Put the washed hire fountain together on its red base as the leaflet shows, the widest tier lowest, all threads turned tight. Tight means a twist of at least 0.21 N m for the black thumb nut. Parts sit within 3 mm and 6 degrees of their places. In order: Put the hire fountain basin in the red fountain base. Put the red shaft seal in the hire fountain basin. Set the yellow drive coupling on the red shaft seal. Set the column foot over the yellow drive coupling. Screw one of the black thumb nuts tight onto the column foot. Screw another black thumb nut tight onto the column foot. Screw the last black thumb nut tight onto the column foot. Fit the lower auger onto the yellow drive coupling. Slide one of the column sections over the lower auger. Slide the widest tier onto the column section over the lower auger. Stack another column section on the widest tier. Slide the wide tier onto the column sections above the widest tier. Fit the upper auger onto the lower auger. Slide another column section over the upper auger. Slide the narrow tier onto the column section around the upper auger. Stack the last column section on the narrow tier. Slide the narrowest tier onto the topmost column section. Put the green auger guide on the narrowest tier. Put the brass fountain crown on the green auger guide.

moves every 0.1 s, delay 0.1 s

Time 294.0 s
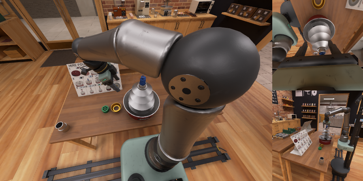C551 R471596336536593511486494599074e520520274

R452523484500504505500
R452523484500504505500e474508513
R451523485500504506500
R451523484500504506500
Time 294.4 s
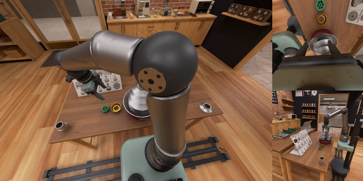C551 R449606328530595508493494600071e510524281

R452522485500505506500
R452522485500504505500
R451523484500504505500
R451523484500504506497
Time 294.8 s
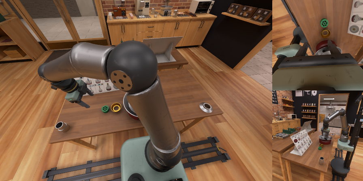C551 R428616322523597507500493600071e497529287

R452523485499504506500
R452522485499505506500
R451523485499505505500
R452522484499504505500
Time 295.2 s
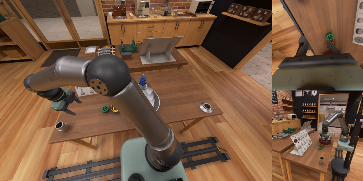C551 R407626315515599504508495600068e483538291

R452523484500504506500
R452522484500505506497
R451522485499505505500
R453522486499504505500
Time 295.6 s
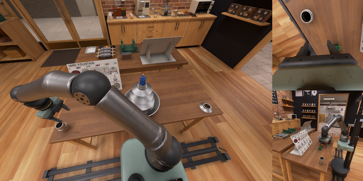C551 R385636307508600502515496599064e468550291

R458521487499504505500
R465519489499504505500
R478522494499503504500
R490525497500502503500
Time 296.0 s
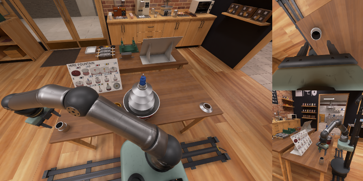C551 R368645302502600500521499598065e455564290

R497522499500501502500
R500516500
R501508501
hold
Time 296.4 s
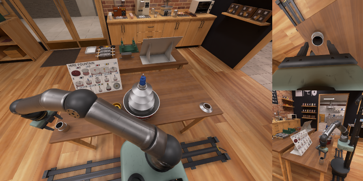C551 R367654302500600500523500597065e453568290

R500500500
hold
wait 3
R500506500500500500497
R499512500
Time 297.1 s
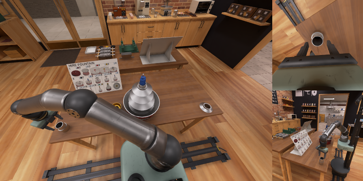C551 R367654302500600500523500597065e453568290

R499518500
R500519499
R500517500
R500511500
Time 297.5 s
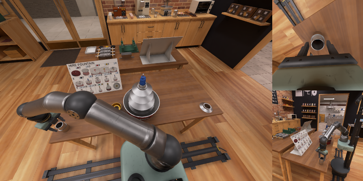C551 R367662301500600500523500597062e451571291

R500505500
R500502500
hold
R500500500500500500460
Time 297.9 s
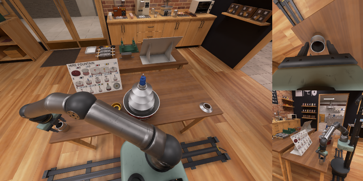C551 R367664302500600500523500597062e451572291

R500500500500500500460
R500500500500500500460
R500500500500500500490
R500500500500500500490
R500500500500500500490
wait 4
R500491500
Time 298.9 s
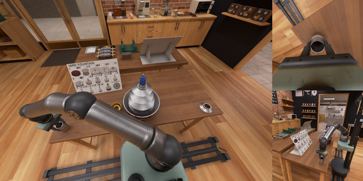C551 R367664302500600500523500597047e451572291

R500481500
R502468501500502500500
R506460502500503500500
R518460506500504500500
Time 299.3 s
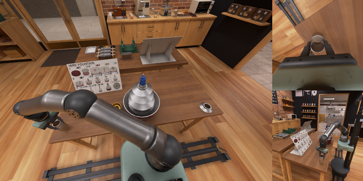C551 R368654302500600500524500597047e452569290

R531466510500504500500
R540470513500504500500
R543471514500505500500
R544472514499505499500
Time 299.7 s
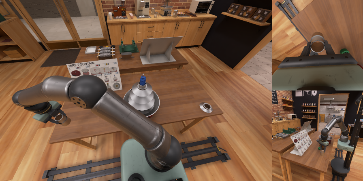C551 R382639306499600500530500595047e464553291

R545472514499504499500
R544472514500504500500
R544472514500504500500
R544472515500504499500
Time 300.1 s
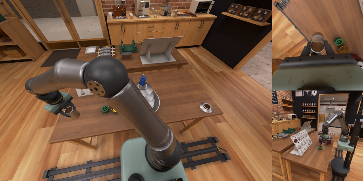C551 R401627313499600500537500593047e481538291

R544472515500504499500
R544471514500504499500
R545472514500505500500
R544472515500505500500
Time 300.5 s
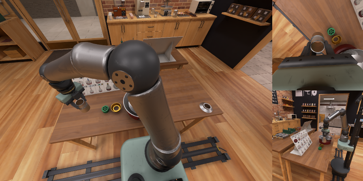C551 R420615319500600500542500591047e498529286

R544472515500504499500
R544472514500504499500
R544472514500504500500
R544472514500504500500
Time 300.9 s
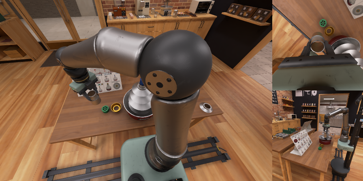C551 R440603325500600500549500587047e512522279

R544472514500505499500
R544472514500505499500
R544472515500504500500
R544472515500504500500
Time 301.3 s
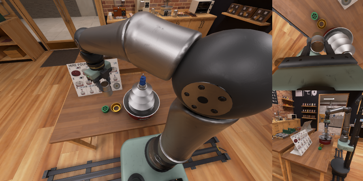C551 R460591331500600500554500584047e523520270

R544472514500504499500
R543472514500504499500
R544473514500505500500
R544472514500505500500
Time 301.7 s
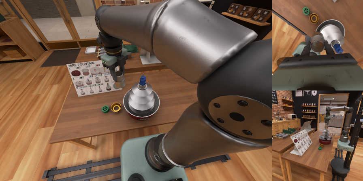C551 R479578338500600500560500580047e530519264

R544472514500504499500
R542473514500504499500
R540475513500504500500
R533480511500503500500
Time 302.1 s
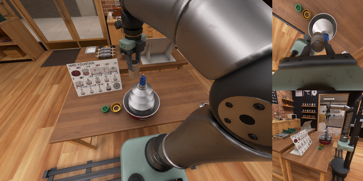C551 R498567344500600500565500576047e532519261

R525485509500503500500
R517496506
R510507503500502499500
R504512501
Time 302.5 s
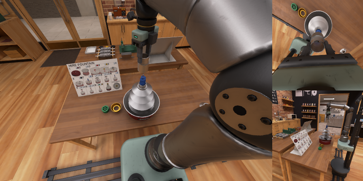C551 R508563347500600500568500574047e533519262

R501512500
R500507500
hold
hold
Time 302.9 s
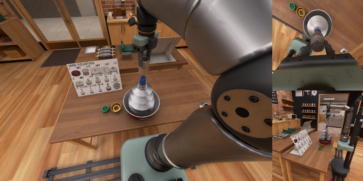C551 R509567347500600500568500573047e533519261

hold
R500500500
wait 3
R500507500
R500516500
R500523500
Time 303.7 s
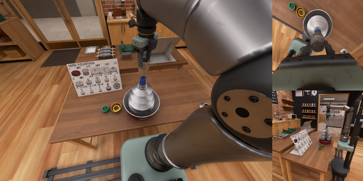C551 R509569347501600500568500573047e533519261

R500527500
R500529500
R500529500
R500524499
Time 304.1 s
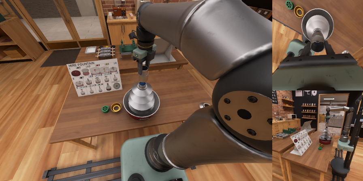C551 R508581347501600500568500573047e533519261

R500518500
R500513500
R500511500
R500510500
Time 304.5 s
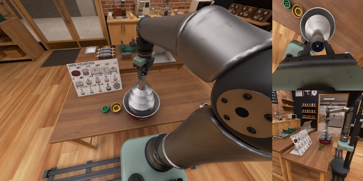C551 R508589347500600500568500573047e533519261

R500511500
R500510500
R500508500
R500505500
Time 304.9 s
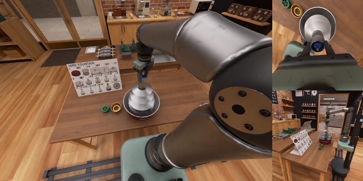C551 R508594347501600500568500573047e533519262

hold
hold
R500501500500500500516
hold
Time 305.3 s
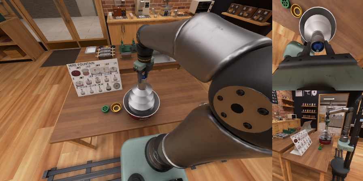C551 R508595347500600500568500573047e533519262

hold
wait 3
R500490500
R500480500
R500470500
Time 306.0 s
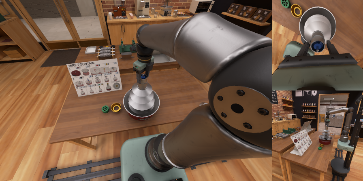C551 R509593347500600500568500573063e533519262

R500464500
R503465500
R508473499
R518490500
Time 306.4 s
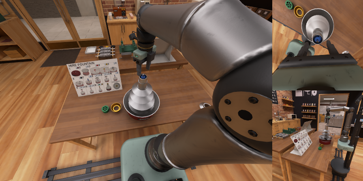C551 R509579347500600500568500573063e533519260

R528506500500500500503
R538519500
R544526500
R547528500
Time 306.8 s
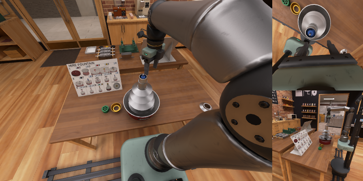C551 R521580347500600500568500573066e535519258

R547528500
R548528500
R547529500500500500503
R547529499
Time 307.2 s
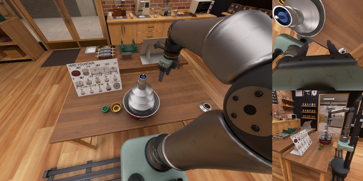C551 R541592347500600500568500573066e535519258

R547528499
R548528500
R547528500
R547528500
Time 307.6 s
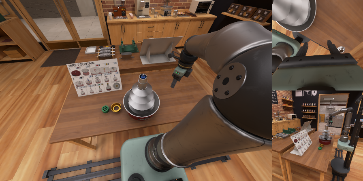C551 R562605347499600499568501573069e535519266

R547528500501500499503
R547528500
R547528500
R547529500
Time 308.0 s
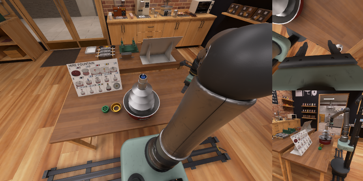C551 R583617347500600500568500573072e536521279

R547529500e513513543
R547528500
R547528500500500500503
R548528499
